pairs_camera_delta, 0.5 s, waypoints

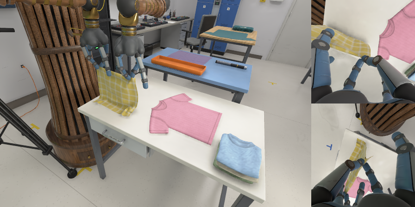R -295 -197 814, -6 82 57, 76 -33 56, 0, tips 0 -7 180, 116 0 177, -1 11 180, -116 0 177. L -117 -130 737, -6 82 57, 76 -33 56, 0, tips 0 6 179, 116 0 177, 0 -10 180, -116 0 177. Base. Camera 1231, 6 -82 -57

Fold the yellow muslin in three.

R: position x=+18 y=+9 z=+42 rotation rx=+0.0 ry=+0.1 rz=-0.1 grip=+1 thumb thumb_x=+0 thumb_y=+29 thumb_z=-20 index index_x=+0 index_y=+0 index_z=+0 middle middle_x=+0 middle_y=-39 middle_z=-29 ring ring_x=+0 ring_y=+0 ring_z=+0 | L: position x=+18 y=+9 z=+42 thumb thumb_x=+0 thumb_y=-26 thumb_z=-18 index index_x=+0 index_y=+0 index_z=+0 middle middle_x=+0 middle_y=+39 middle_z=-31 ring ring_x=+0 ring_y=+0 ring_z=+0 | base forward=+0 left=+0 turn_left=+0.0
